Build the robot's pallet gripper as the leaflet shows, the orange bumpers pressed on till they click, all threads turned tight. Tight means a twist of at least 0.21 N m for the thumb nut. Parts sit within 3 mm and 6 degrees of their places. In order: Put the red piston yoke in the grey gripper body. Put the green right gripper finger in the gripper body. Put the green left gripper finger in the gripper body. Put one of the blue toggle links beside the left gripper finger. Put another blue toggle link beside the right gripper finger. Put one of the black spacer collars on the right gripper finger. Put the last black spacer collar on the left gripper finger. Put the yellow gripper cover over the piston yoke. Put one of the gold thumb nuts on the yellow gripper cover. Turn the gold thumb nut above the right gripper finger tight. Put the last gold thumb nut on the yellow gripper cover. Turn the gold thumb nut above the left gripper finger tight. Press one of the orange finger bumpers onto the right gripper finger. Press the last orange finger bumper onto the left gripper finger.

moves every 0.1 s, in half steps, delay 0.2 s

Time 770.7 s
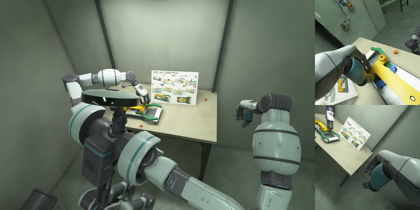C542 R600672402500600500500500600028t522533653i534582655m509582654e573673284 L454741529506600496418507557022t530465653i533423655m508422655e326675517

Lt494503500m501496500
Lt497499500
hold
hold
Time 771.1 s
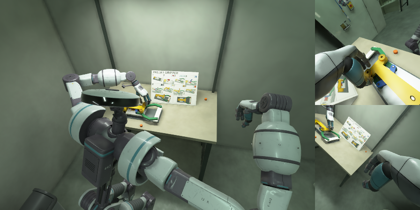C542 R600672403500600500500500600028t522533653i534582655m509582654e573673284 L454742529506600496418507557037t522472653i534414655m509413655e326675517

hold
L500500500500466500500
L500500500500434502500
L498498498502422500500
L498496498502428498500e453492466
L500498498502446496500
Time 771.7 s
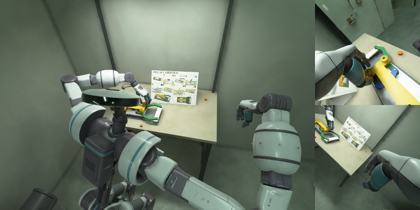C542 R600672403499600500500500600028t522533653i534582655m509582654e573673284 L454742530505600497408506539036t522471653i534414655m509414655e322675514

L502498500502470498500
hold
hold
hold
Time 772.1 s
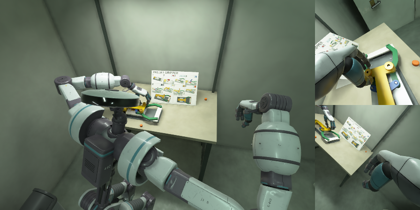C542 R600672402500600500500500600028t522533653i534582655m509582654e573673284 L454741529507600500400507502036t522471653i534414655m509414655e315674509

Lt500498500i500502500m500502500
Lt500495500i500505500m500505500
Li500505500m500505500
Lt500496500i500505500m500505500
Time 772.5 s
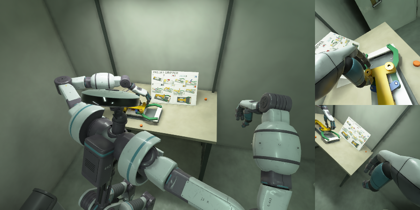C542 R600672403500600500500500600028t522533653i534582655m509582654e573673284 L454741530507600500400507501035t522470653i534414655m509414655e315674509

Lt500496500i500505500m500505500
Lt500501500i500505500m500505500
Li500505500m500506500
Lt500494499i500503499m500503499
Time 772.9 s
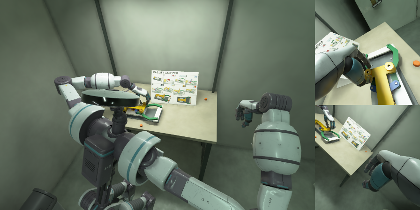C542 R600672403500600500500500600028t522533653i534582655m509582654e573673284 L454741530507600500400507501024t522466653i534421655m509421655e315674509

L500500500t501479495i499509497m500509496
Lt503466488i498515494m499514492
Lt504463486i497517494m499517492
Lt504463486i497518494m499518492
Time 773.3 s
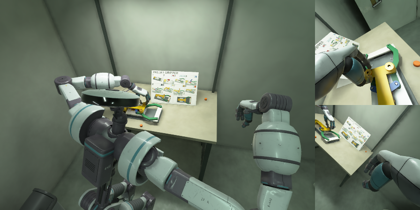C542 R600672403500600500500500600028t522533653i534582655m509582654e573673284 L454741530507600500400507501020t522465653i534424654m509423655e315674509

Li496518493m499518492
hold
hold
L500500500500516500500
L500500500500534500500
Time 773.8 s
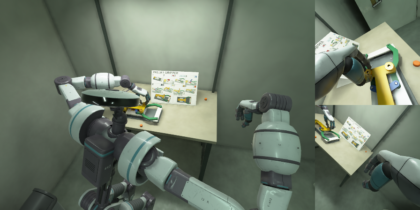C542 R600672403500600500500500600028t522533653i534582655m509582654e573673284 L454741529507600500400507501018t522463653i533425654m509424654e315674509

L500500500498542500500
L500500500498544500500
L500500498500544500500
L500500498500544500500t498464486i498520493m500515493
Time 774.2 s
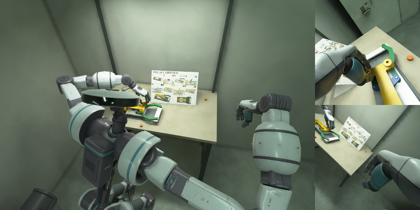C542 R600672403500600500500500600028t522533653i534582655m509582654e573673284 L454741530507600499403507523018t526463653i533423655m508425654e317674511

L500500496500542500500
L500500496498540500500t493465485m500514493e536494523
L499500494498528500500
Lt490466486
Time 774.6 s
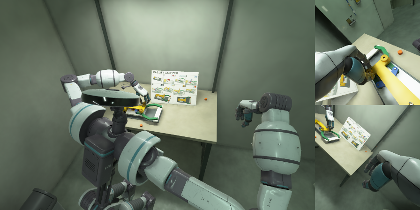C542 R600672403500600500500500600028t522533653i534582655m509582654e573673284 L454741530507600497413507549016t531461653i535423655m508427654e323675515

hold
Lt488467486i496521492
hold
Lt494483495i498511497m500507497
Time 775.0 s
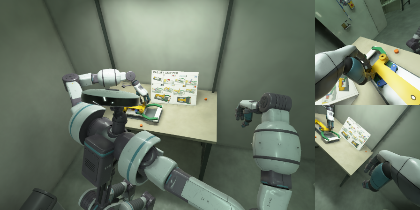C542 R600672403500600500500500600028t522533653i534582655m509582654e573673284 L454741530507600496417508556015t532461653i535423655m508427654e326674517

Lt501500500i499500500m500501500
Lt500501500i500499500m500499500
Li500499500
Lt499499500i500499500m500499500
Lt500499500i500498500m500499500
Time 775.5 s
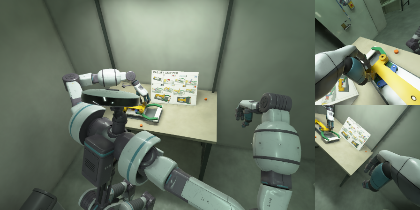C542 R600672403500600500500500600028t522533653i534582655m509582654e573673284 L454741530506600496418508557020t532464653i535422655m507425654e326674517

Lt499503500i500495500m500495500
Lt494507499i499492499m501489499
Lt491508499m502488499
Lt492504500m502494500
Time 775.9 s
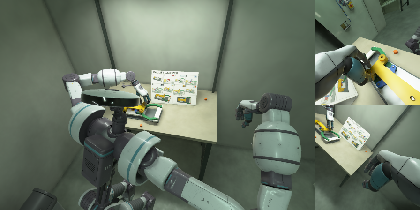C542 R600672403500600500500500600028t522533653i534582655m509582654e573673284 L454741529506600496418508557025t531466653i535419655m507421654e326674517

Lm501499501
Lt498499501
Lt499499500
Li500501501
hold
